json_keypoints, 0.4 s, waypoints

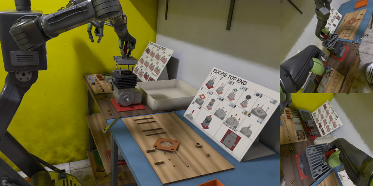R 496 3 294, 1 1 -100, 76 65 2, 13, tips 15 31 124, 23 58 125, 5 60 126, -10 42 56, -22 42 50. L 363 134 354, 0 0 -100, -82 57 0, 10, tips 15 -29 124, 16 -65 125, 7 -44 74, -10 -41 66, -22 -39 60. Base. Camera 112 -1225 559, 34 87 -35, 94 -35 4
{"right": {"points": [494.8, 1.3, 413.6, 483.7, -8.0, 293.3, 508.7, 13.5, 293.9], "thumb": [14.6, 31.2, 124.0], "index": [23.4, 58.4, 125.2], "middle": [5.0, 60.0, 125.9], "ring": [-10.3, 42.4, 56.1], "little": [-22.1, 42.0, 50.5]}, "left": {"points": [363.5, 133.9, 473.7, 351.1, 142.6, 353.7, 375.9, 125.4, 353.6], "thumb": [15.2, -29.1, 124.0], "index": [15.6, -64.7, 125.4], "middle": [6.6, -43.8, 74.2], "ring": [-10.0, -40.7, 65.9], "little": [-21.6, -38.7, 59.5]}, "base": [0.0, 0.0, 0.000]}

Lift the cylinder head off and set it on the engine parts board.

{"right": {"points": [500.1, -27.3, 428.6, 493.8, -32.5, 308.4, 509.3, -19.3, 308.8], "thumb": [15.7, 52.3, 116.0], "index": [22.0, 48.1, 121.3], "middle": [5.1, 46.6, 119.4], "ring": [-10.3, 43.0, 56.1], "little": [-21.7, 42.0, 50.3]}, "left": {"points": [363.9, 134.8, 472.8, 351.6, 143.4, 352.8, 376.2, 126.4, 352.8], "thumb": [15.4, -29.0, 124.0], "index": [15.4, -64.6, 125.3], "middle": [5.7, -43.0, 74.0], "little": [-21.3, -38.6, 59.6]}, "base": [0.5, 0.0, 0.001]}
